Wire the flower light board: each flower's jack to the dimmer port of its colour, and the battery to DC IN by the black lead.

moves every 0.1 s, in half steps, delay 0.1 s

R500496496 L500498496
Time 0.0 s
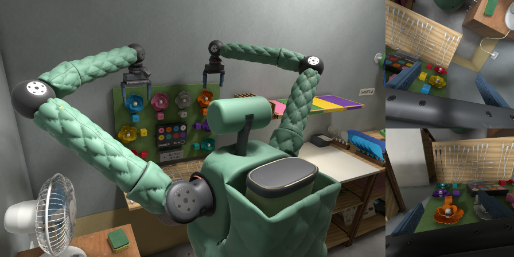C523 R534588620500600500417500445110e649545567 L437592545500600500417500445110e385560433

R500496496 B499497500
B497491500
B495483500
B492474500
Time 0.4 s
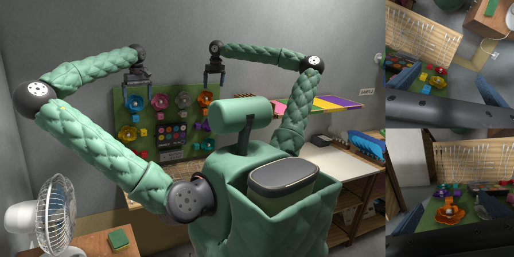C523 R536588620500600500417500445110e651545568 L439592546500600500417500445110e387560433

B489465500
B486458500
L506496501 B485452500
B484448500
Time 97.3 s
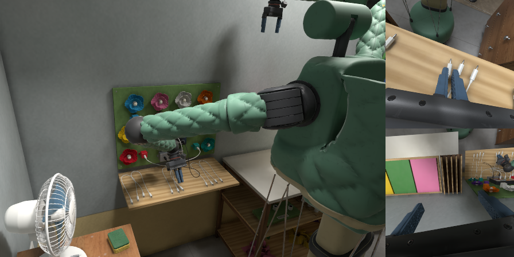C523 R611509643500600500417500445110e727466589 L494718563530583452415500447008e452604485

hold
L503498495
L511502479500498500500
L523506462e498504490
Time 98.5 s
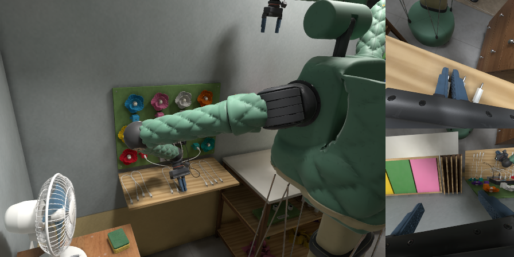C523 R611510643500600500417500445110e727466589 L499726554530583453416500446011e452607480

hold
L498498499
L494498508
L489498517
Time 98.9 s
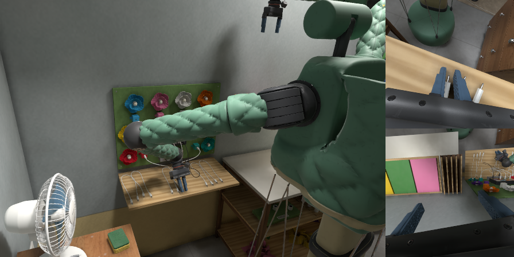C523 R611509642500600500417500445110e727466589 L499726554530583453416500446016e452607480

L486496522
L486496522500500500500
L487498520
L489498517e513504532
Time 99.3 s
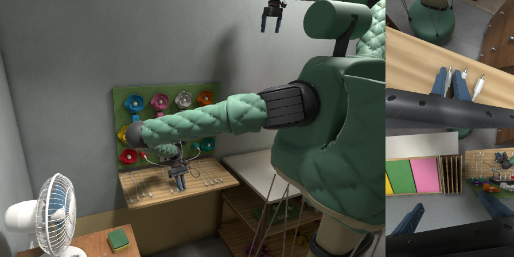C523 R611510643500600500417500445110e727466589 L496726559530583453416500446016e453608483

L491496509
L495496504
hold
hold
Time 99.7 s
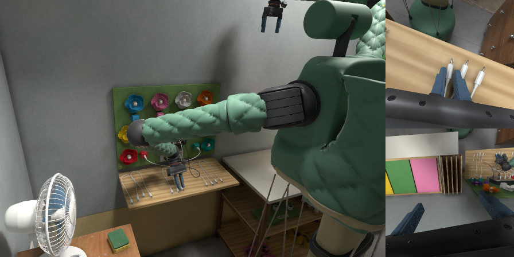C523 R611509643500600500417500445110e727466589 L495726562530583453416500446016e454607485

hold
hold
hold
L499498497500500500484
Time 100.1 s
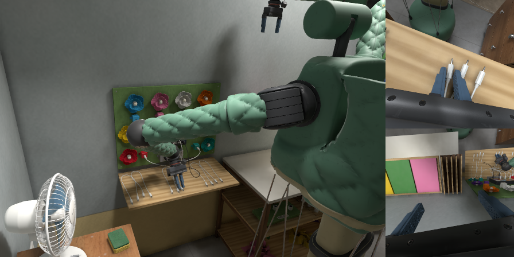C523 R611509643500600500417500445110e727466589 L495726562530583453416500446016e454607486

hold
hold
hold
hold
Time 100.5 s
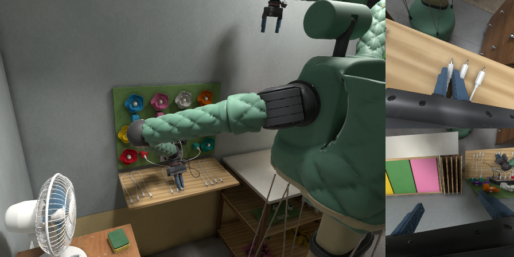C523 R611509643500600500417500445110e727466589 L495726562530583453416500446010e454607486

hold
hold
L499484488
L496470478500502500500
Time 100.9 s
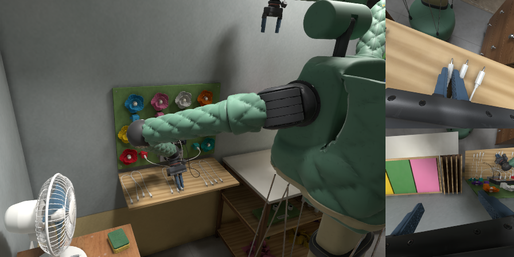C523 R611509643500600500417500445110e727466589 L495726562530583453416500446010e454607486

L490458468501516498500
L487450461501532498500
L482446465502550496500
L478446473500566496500e495462522
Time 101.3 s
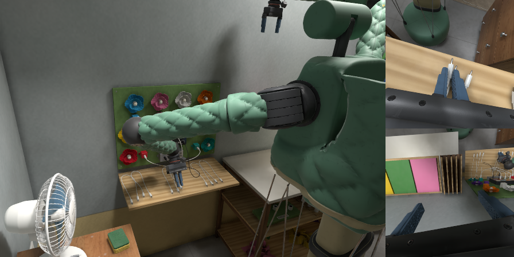C523 R611509643500600500417500445110e727466589 L493718556525583451410501457010e450602481

L478448481498572495500e497458530
L477450488498572495500e498460529
L473448490498574495500e497458523
L471446496498572495500e496454520
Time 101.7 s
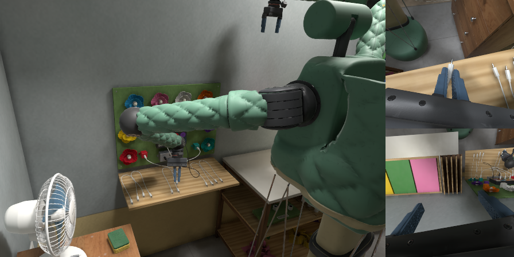C523 R611509643500600500417500445110e727466589 L488707551500583444400506508010e448592483

L468446501498572495500
L466444504497572496500
L464444508497572496500
L462448511495570497500e495446509
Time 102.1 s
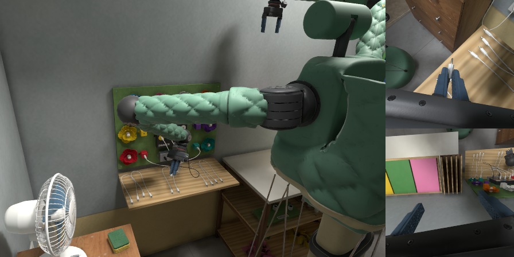C523 R611509643500600500417500445110e727466589 L481695552473583451420510559010e446581484

L457446518495572497500e494440506
L455446524495572497500
L456446526494572499500
L454444530496572500500
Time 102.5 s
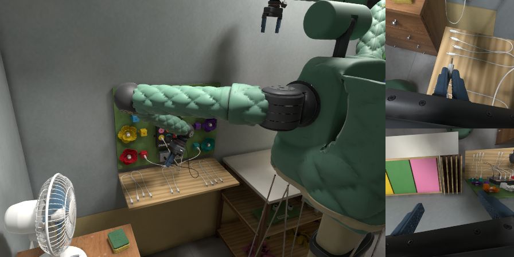C523 R611510643500600500417500445110e727467589 L472684556453582468462514592010e444568483

L453448534496570500500e489476465
L450450539496568500500e488480459
L448452542496570500500e490472460
L447452549495570502500e489488453
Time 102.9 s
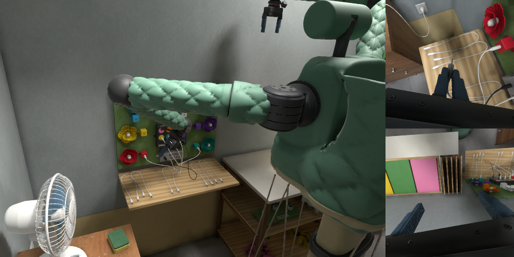C523 R611509643500600500417500445110e727466589 L461673564443582493514518597010e441560474

L447454553496570503500e491492454
L446460555496570503500
L448462558498566504500
L454470557498560504500e496510473
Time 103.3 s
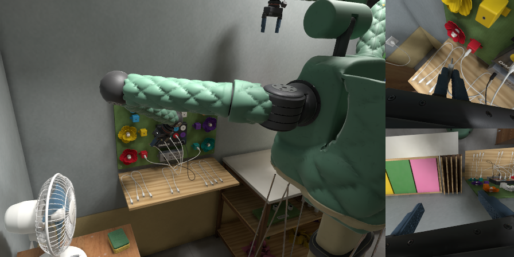C523 R611509642500600500417500445110e727466589 L450663576445581521561522576010e439555463

Re481502510 L463478548498550504500e498518483
L472486539499540502500
L480488533501528503500
L491500518499518502500
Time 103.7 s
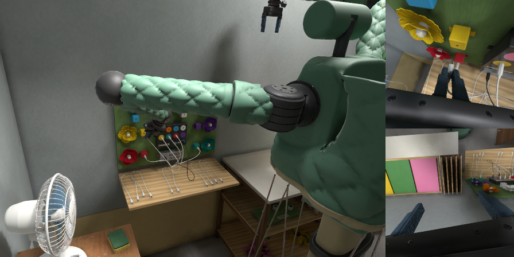C523 R611509642500600500417500445110e727466589 L441658588455580539585525546010e438554458

L497496510
hold
hold
hold
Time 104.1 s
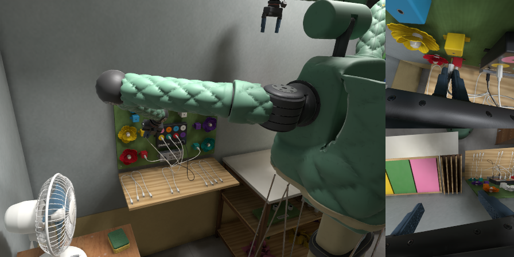C523 R611509643500600500417500445110e727466589 L439659591458580542588526539010e438554458

hold
hold
hold
L503498499
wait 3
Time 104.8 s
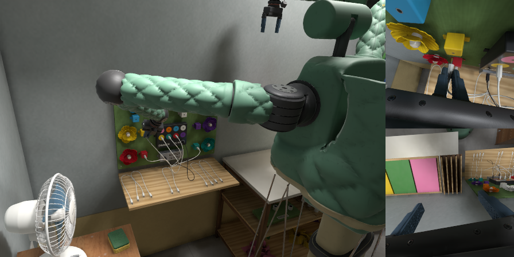C523 R611509643500600500417500445110e727466589 L439659591457580542588526539010e438554458

L500496500
L498494504503500499500
L497496505
L496498507
L497496510
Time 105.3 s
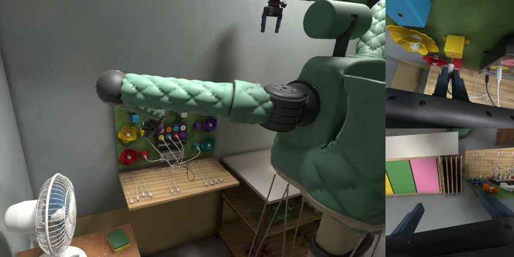C523 R611509642500600500417500445110e727466589 L439659592458580543588525540010e438554459

L497496510
L496496512
L496496512
L495496513
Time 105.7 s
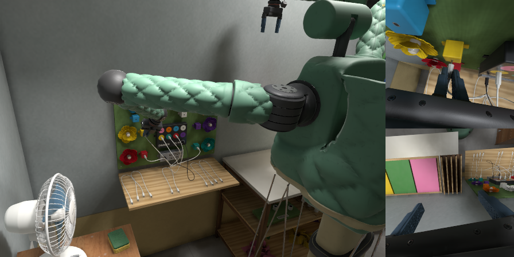C523 R611509642500600500417500445110e727466589 L438659595458580543588525540010e438554461

L493496512
L493496512
L492498514
L492498514
